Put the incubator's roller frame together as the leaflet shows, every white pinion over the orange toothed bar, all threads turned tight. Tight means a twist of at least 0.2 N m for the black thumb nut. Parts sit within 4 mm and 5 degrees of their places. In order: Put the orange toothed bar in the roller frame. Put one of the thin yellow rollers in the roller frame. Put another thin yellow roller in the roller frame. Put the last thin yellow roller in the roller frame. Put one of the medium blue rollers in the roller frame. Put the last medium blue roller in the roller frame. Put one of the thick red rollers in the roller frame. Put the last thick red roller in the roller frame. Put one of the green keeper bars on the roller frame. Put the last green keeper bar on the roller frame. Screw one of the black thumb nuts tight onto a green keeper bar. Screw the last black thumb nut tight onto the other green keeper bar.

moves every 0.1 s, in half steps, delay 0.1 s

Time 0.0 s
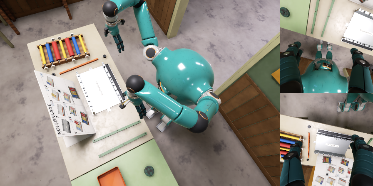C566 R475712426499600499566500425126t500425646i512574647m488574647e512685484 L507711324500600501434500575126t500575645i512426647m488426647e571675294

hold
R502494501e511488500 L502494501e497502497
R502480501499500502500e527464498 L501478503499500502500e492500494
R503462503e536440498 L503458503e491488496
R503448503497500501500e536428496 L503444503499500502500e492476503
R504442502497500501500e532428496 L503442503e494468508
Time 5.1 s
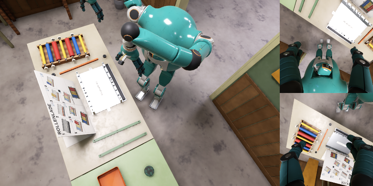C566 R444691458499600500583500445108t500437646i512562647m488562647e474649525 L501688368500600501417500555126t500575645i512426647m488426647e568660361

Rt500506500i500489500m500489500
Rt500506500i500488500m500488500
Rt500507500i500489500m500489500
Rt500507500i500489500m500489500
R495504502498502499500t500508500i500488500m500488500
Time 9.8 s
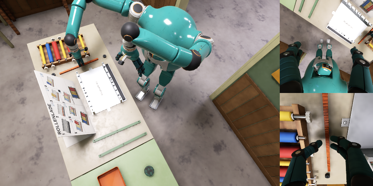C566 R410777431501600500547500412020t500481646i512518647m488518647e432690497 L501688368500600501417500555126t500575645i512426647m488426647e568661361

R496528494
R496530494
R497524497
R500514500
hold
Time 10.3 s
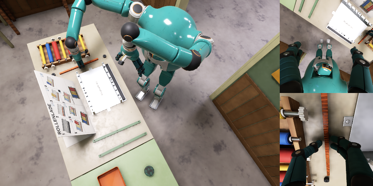C566 R409783430500600500548500412020t500481646i512518647m488518647e431692494 L501688368500600501417500555126t500575645i512426647m488426647e568661361

hold
R500500500
Rt500505500i500496500m500496500
Ri500495500m500495500
Rt500505500i500495500m500495500
Rt500505500i500495500m500495500
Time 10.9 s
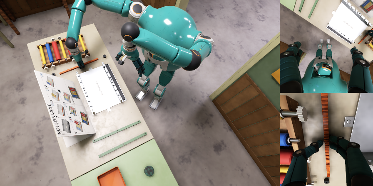C566 R409783430500600500548500412014t500484646i512516647m488516647e431692494 L501688368500600501417500555126t500575645i512426647m488426647e568661361

Rt500505500i500495500m500495500
Rt500501500i500499500m500499500
Rt500506497i500495498m500496498
Rt500511494i500492496m500492496
Rt500514493i500489495m500489495
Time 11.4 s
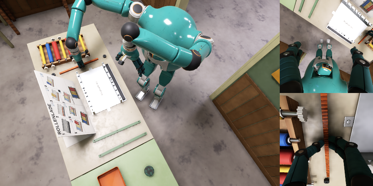C566 R409783430500600500548500412008t500487646i512512647m488512647e431692494 L501688368500600501417500555126t500575645i512426647m488426647e568661361

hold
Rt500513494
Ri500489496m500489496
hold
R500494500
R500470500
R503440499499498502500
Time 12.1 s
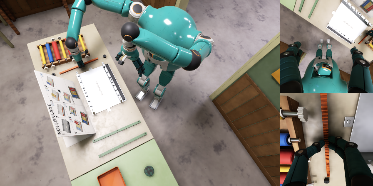C566 R409782430500600500548500412007t500488645i512512647m488512647e431692495 L501688368500600501417500555126t500575645i512426647m488426647e568661361

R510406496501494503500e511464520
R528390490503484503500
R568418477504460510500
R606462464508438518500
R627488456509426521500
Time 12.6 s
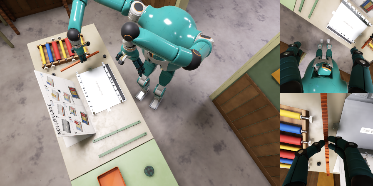C566 R419761427493600501565505424000t500494642i512507645m488507645e434685499 L501688368500600501417500555126t500575645i512426647m488426647e568661361

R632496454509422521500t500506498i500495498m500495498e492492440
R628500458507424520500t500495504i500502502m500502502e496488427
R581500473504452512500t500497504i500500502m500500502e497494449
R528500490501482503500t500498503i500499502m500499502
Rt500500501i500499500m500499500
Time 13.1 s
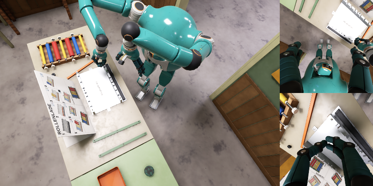C566 R447759417477597498594522472000t500494645i512506646m488506646e433682485 L502688368500600501417500556126t500575645i512426647m488426647e568660361

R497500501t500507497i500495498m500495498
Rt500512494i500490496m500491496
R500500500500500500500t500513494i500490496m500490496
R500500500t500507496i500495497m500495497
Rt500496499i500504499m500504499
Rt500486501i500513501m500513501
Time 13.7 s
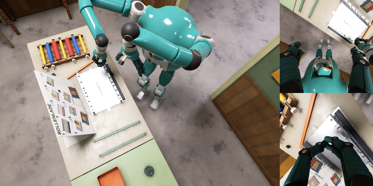C566 R447760417477597498594521473000t500497644i512503646m488503645e433683485 L502688368500600501417500555126t500575645i512426647m488426647e568660361

Rt500485502i500514502m500514502
hold
hold
Ri500502500m500502500
hold
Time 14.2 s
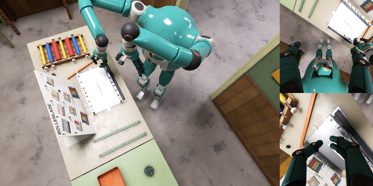C566 R447760417477597498594521473019t500481646i512517647m488518647e433683485 L501688368500600501417500555126t500575645i512426647m488426647e568661361

hold
R473500508498514495500t500499500i500502500m500501500
R443500517498528488500
R408500529497544481500t500499500i500501500m500501500
R388502533495554476500
R388516533495554476500
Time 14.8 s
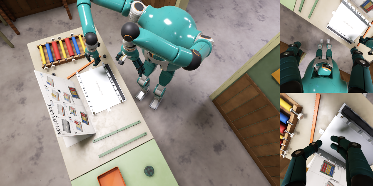C566 R433760421487599500586511450021t500480646i512519647m488518647e433684492 L502688368500600501417500555126t500575645i512426647m488426647e568661361

R406532528497546481500
R442552519498528490500
R477562508499512497500
R495560502e495512487
R500546500e495510485
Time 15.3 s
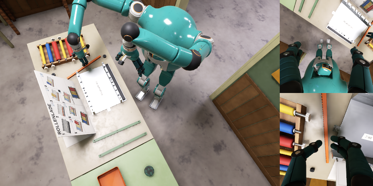C566 R416772427500600500569500428021t500480646i512519647m488519647e433688497 L501688368500600501417500555126t500575645i512426647m488426647e568661361

R501524498e498504490
hold
R500502500
hold
R502502501
R500516500
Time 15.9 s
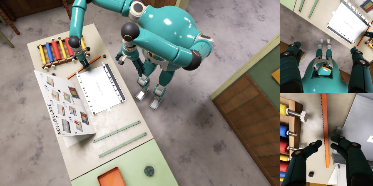C566 R416776427499600500569500428021t500480646i512519647m488519647e432689495 L501688368500600501417500555126t500575645i512426647m488426647e568661361

R499532502
R499536502
R500530500
R500518500
hold
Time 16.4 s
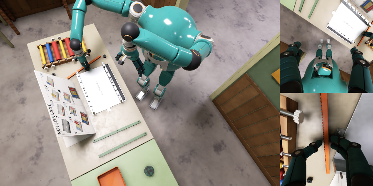C566 R416783427499600500569500428021t500480646i512519647m488519647e431692493 L501688368500600501417500555126t500575645i512426647m488426647e568661361

hold
Rt500504500i500495500m500496500
Rt500505500i500494500m500495500
Rt500505500i500494500m500495500
Rt500505500i500494500m500495500
Rt500503500i500494500m500495500
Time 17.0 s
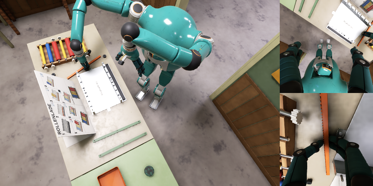C566 R416784427499600500569501428013t500484646i512514647m488515647e431692493 L501688368500600501417500555126t500575645i512426647m488426647e568661361

Rt500501499i500498499m500499499
Rt500506497i500495497m500496498
Rt500512495i500492496m500493497
Rt500516493i500489495m500489496
hold
Rt500514494
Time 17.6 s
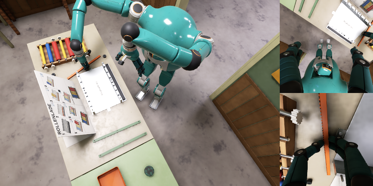C566 R416784427499600500569500428009t500486645i512512647m488513647e431692493 L501688368500600501417500555126t500575645i512426647m488426647e568661361

hold
hold
R500472500
R500440500
R500406496502500501500
R505388489510502506500
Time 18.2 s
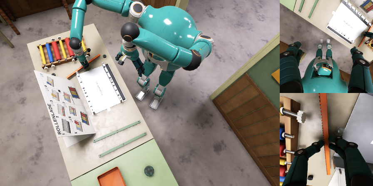C566 R416778427499600500569501428009t500486645i512512647m488513647e432690495 L501688368500600501417500555126t500575645i512426647m488426647e568661361

R509384467531510519500
R515394443553518535500e500468366
R518410425564522544500e514470311
R521424420568524550500e538484290
R529454425563522546500e558504305
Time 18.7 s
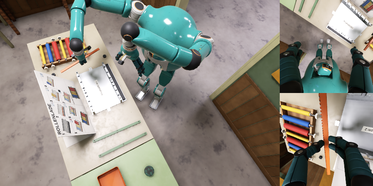C566 R419749417480592532557538427008t500486645i512512647m488513647e433682472 L501688368500600501417500556126t500575645i512426647m488426647e568660361

R540478430554518538500e580502325
R549500434545514532500e603498337
R560532439529510523500e607506363
R573564444514504512500e591528397
R572586457507502505500e562554429
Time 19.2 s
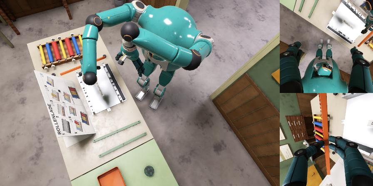C566 R430745400464559572527581448008t500487645i512512647m488513647e455682427 L501688368500600501417500555126t500575645i512426647m488426647e568660361

R561588469501500503500
R534570482
R514548493
R503526499
R500510500
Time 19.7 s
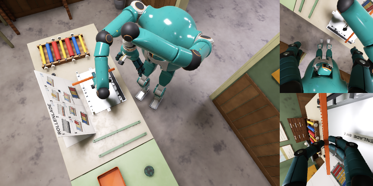C566 R443765393463556574525583450008t500487645i512512647m488513647e466695415 L501688368500600501417500556126t500575645i512426647m488426647e568660361

hold
hold
hold
R500504500
R503508499
R503512499501500498500
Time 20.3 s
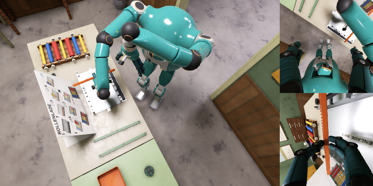C566 R443766393463556574525583450008t500487645i512512647m488513647e466696415 L501688368500600501417500555126t500575645i512426647m488426647e568661361

R503512499
R500512500
R501510498
R503510499
R503510499
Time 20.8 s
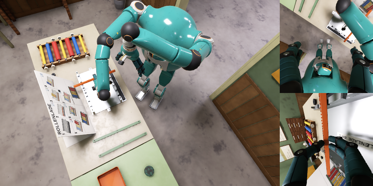C566 R443770392463556574526583450008t500487645i512512647m488513647e466699414 L501688368500600501417500555126t500575645i512426647m488426647e568661361

R502512501
R500512500
R500512500
R501512498
R500508500
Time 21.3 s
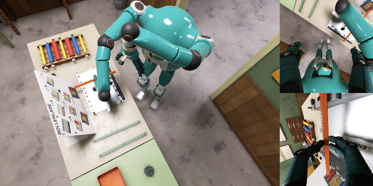C566 R444773392463556574526583450008t500486645i512512647m488512647e467701414 L501688368500600501417500555126t500575645i512426647m488426647e568661361

R500500500
hold
hold
hold
hold
hold
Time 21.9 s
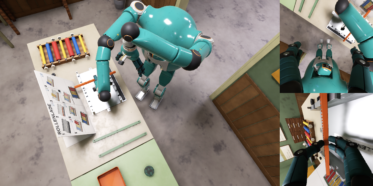C566 R444773392463556574525583450008t500486645i512512646m488512646e467702413 L502688368500600501417500555126t500575645i512426647m488426647e568661361

Rt500510496i500492497m500492496
Rt500503499i500497499m500497499
Rt500499500i500501500m500501500
Rt500498500i500502500m500502500
Rt500497500i500504500m500504500
Rt500496500i500504500m500504500
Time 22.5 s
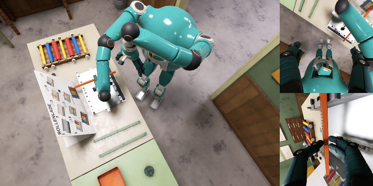C566 R444773392463556574526583450013t500484646i512514647m488514647e467701413 L501688368500600501417500555126t500575645i512426647m488426647e568661361

Rt500494500i500506500m500507500
Rt500496500i500505500m500505500
hold
hold
hold
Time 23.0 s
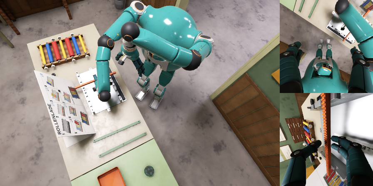C566 R444773392463556574526583450025t500478646i512521647m488521647e467701413 L501688368500600501417500555126t500575645i512426647m488426647e568661361

hold
R503494493
R509488484
R511484479
R510484480498500499500
R508482486485500494500
R504478491469500485500
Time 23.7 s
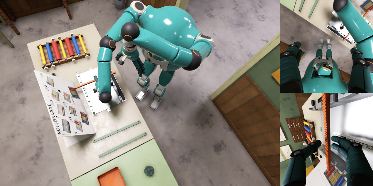C566 R446770388463557574526582449025t500478646i512521647m488521647e470702412 L502688368500600501417500555126t500575645i512426647m488426647e568661361

R499476497455500477500
R498480504444500472500
R500480506441502469500
R500480506441502469500
R500480506443500470500
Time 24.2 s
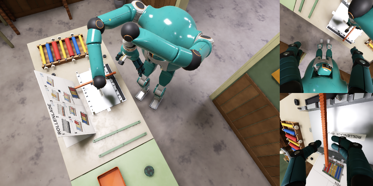C566 R446765387478588543539548422025t500478646i512521647m488521647e452682430 L501688368500600501417500555126t500575645i512426647m488426647e568661361

R500482506444500472500
R498486504457502478500
R498492504472502484500
R499496502486500492500
hold
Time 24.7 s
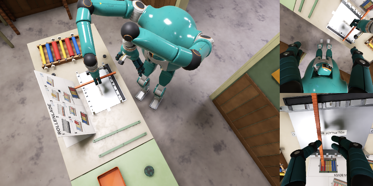C566 R446761387499600502544502410025t500478646i512521647m488521647e439677456 L501688368500600501417500556126t500575645i512426647m488426647e568661361

hold
hold
R499494502500482500500t500503500i500497500m500497500
R499488502500460500500t500504499i500497499m500497499
R500490504500436500500t500502500i500498500m500498500
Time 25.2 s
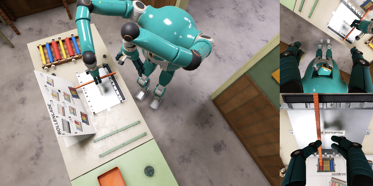C566 R446760387500600500552500415023t500480646i512520647m488520647e438677458 L501688368500600501417500555126t500575645i512426647m488426647e568661361

R500496506501420498500t500505498i500496499m500496499
R499498508501412498500t500500501i500499500m500500501
R497500507500412500500t500499500e497502507
R499500508500410500500t500498501
R500500506500412500500
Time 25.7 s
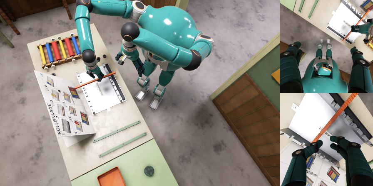C566 R446759389500600500597500474019t500481645i512517646m488518647e437679460 L501688368500600501417500556126t500575645i512426647m488426647e568661361

R500500506500412500500
R497500507500410500500
R497500507500410500500
R499502508500410500500e498504506
R501500507500410500500e498502506
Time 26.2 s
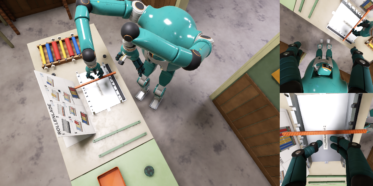C566 R445759391500600500584500554019t500481646i512517646m488518647e435681463 L501688368500600501417500555126t500575645i512426647m488426647e568661361

R500500506500412500500
R500502506501410498500
R498498506500410500500
R499500508500410500500e499502508
R499500508500410500500e499500508
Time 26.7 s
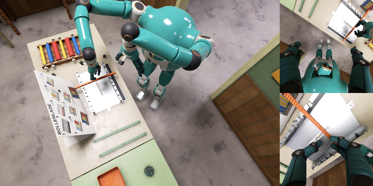C566 R445759393499600500518500598019t500481646i512517646m488518647e434683465 L501688368500600501417500555126t500575645i512426647m488426647e568661361

R500504506499414497500e497504507
R500514506501424498500
R498520504500450500500
R499526502500476500500
R500520500500494500500
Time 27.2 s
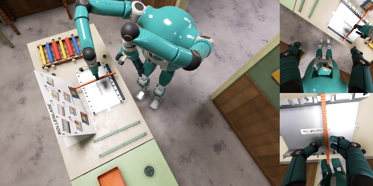C566 R445762394500600500456500590019t500481646i512517646m488518647e433685466 L501688368500600501417500556126t500575645i512426647m488426647e568661361

R500508500
hold
hold
R501518498
R499534497
R499538497
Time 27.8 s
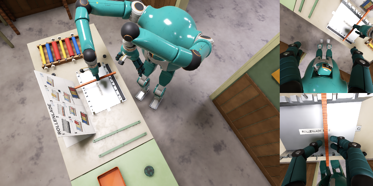C566 R445765394500600500455500589019t500481646i512517646m488518647e433686465 L502688368500600501417500555126t500575645i512426647m488426647e568661361

R500528500
R500516500
hold
hold
hold
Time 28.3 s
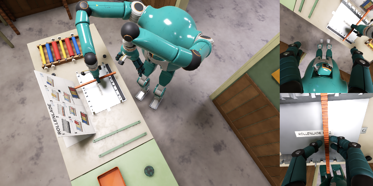C566 R445771394500600500455500589019t500481646i512517646m488518647e433689464 L501688368500600501417500555126t500575645i512426647m488426647e568661361

Rt500505500i500496501m500494500
hold
Rt500505500i500495500m500494499
Rt500505500i500494500m500494500
Rt500505500i500494500m500494500
Rt500503499i500498499m500498499
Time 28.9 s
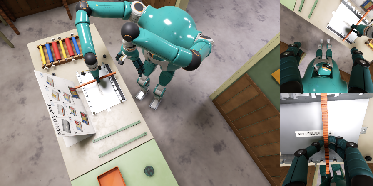C566 R445771394500600500455500589009t500486646i512513647m488512647e433689464 L501688368500600501417500555126t500575645i512426647m488426647e568661361

Rt500508496i500494497m500494497
Rt500513493i500490495m500490495
Rt500514493i500489495m500489495
Rt500514494i500488495m500488495
hold
hold
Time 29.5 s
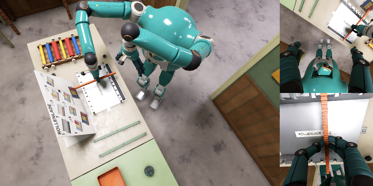C566 R445771394500600500455500589006t500488645i512512647m488512647e433689464 L501688368500600501417500555126t500575645i512426647m488426647e568661361

R500474500
R506450500497506501500
R528444505490532502500
R554456510485560505500e505466524
R567474511482574506500e506468516
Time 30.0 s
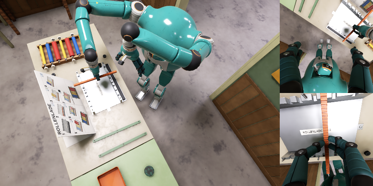C566 R447763394499600497464502593006t500488645i512512647m488511647e433686467 L501688368500600501417500555126t500575645i512426647m488426647e568661361

R572490510482576508500
R572502510481576505500
R568498509481576505500
R566500508481576505500
R568500509480578507500
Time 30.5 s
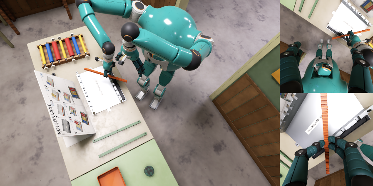C566 R465760397486598484530520593006t500488645i512512647m488511647e435680466 L501688368500600501417500555126t500575645i512426647m488426647e568661361

R569506507480578507500e529492421
R563520505480580507500
R546538500482568506500
R516552494490540502500
R490556492497516501500
